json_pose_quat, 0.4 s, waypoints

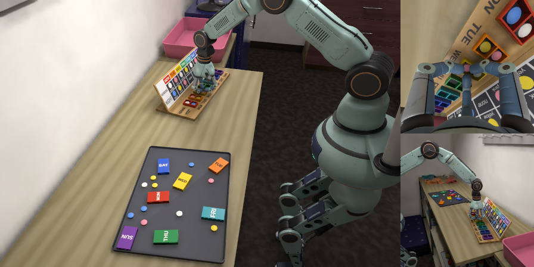R 546 -217 31, 3 -1 -100, 100 -8 3, 13, tips 0 -15 132, 13 6 132, -13 6 132. Base. Camera 305 907 741, 17 -75 -64, -98 -22 0
{"arm": {"position": [0.546, -0.217, 0.031], "rotation": [0.015, 0.734, 0.679, 0.009], "gripper": 0.013, "thumb": [0.000, -0.015, 0.132], "index": [0.013, 0.006, 0.132], "middle": [-0.013, 0.006, 0.132]}, "base": [0.000, 0.000, 0.000]}

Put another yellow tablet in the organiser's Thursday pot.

{"arm": {"gripper": 0.023, "thumb": [0.000, -0.020, 0.132], "index": [0.017, 0.009, 0.132], "middle": [-0.017, 0.009, 0.132]}}
